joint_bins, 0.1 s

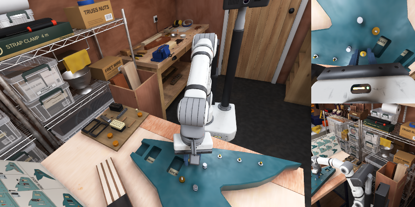R joints -1 15 86 0 78 165, 573 5 63, 1 0 -100, 27 -96 1, 25. Torso joints 336. Base. Camera 877 42 561, -72 -32 -61, -31 94 -13

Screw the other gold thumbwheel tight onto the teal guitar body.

128 127 129 128 128 87 58 128 128 128 128
